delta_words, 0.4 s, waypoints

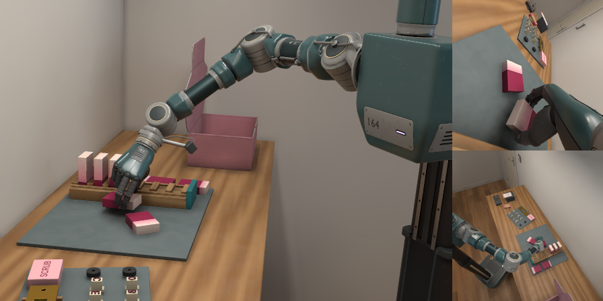R -222 546 1416, -33 94 8, -23 0 -97, 52, tips 15 6 125, 23 73 125, 6 73 125, -10 42 57, -22 41 52. Base. Camera 592, 1 28 96, 100 -5 0

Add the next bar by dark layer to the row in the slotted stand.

R right 3 up 16 away 6 tipaway 5 ccw 8 tipleft 2 close 15t501523498i499489498m500489496r499501499l500501499 B500500500
